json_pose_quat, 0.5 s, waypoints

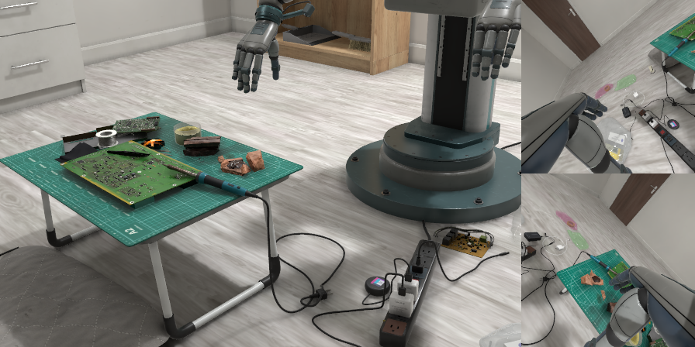R 576 -165 431, 0 0 -100, 98 20 0, 93, tips 15 -10 122, 21 103 119, 4 105 123, -13 105 119, -28 101 98. L 455 301 507, 0 0 -100, -98 -20 0, 93, tips 15 10 122, 21 -103 119, 4 -105 123, -13 -106 119, -28 -102 98. Camera 1581 749 821, -66 -62 -42, -67 74 -5
{"right": {"position": [0.576, -0.165, 0.431], "rotation": [0.000, 0.633, 0.774, 0.000], "gripper": 0.093, "thumb": [0.015, -0.010, 0.122], "index": [0.021, 0.103, 0.119], "middle": [0.004, 0.105, 0.123], "ring": [-0.013, 0.105, 0.119], "little": [-0.028, 0.101, 0.098]}, "left": {"position": [0.455, 0.301, 0.507], "rotation": [0.000, 0.774, -0.634, 0.000], "gripper": 0.093, "thumb": [0.015, 0.010, 0.122], "index": [0.021, -0.103, 0.119], "middle": [0.004, -0.105, 0.123], "ring": [-0.013, -0.106, 0.119], "little": [-0.028, -0.102, 0.098]}}

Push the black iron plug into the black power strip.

{"right": {"gripper": 0.072, "index": [0.016, 0.103, 0.119], "middle": [0.005, 0.043, 0.100], "ring": [-0.012, 0.046, 0.105], "little": [-0.024, 0.058, 0.102]}}
